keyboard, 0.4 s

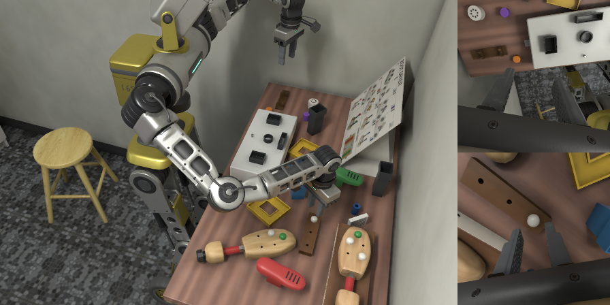R 256 958 735, 1 100 0, -52 1 85, 30. L 195 724 1202, 0 100 0, -65 0 -76, 50. Base. Camera 1037, 0 70 71, 100 1 0

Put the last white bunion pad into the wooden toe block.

R> d3 f7 w2
